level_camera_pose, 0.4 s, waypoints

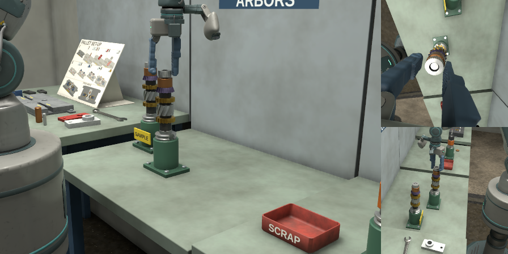R -52 174 1279, 0 100 0, 97 0 22, 47. Base. Camera 473, 0 26 97, 100 0 0
R487544570500600500597500522047 B500500500

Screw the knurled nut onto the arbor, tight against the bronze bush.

R484544573500600500546500589047
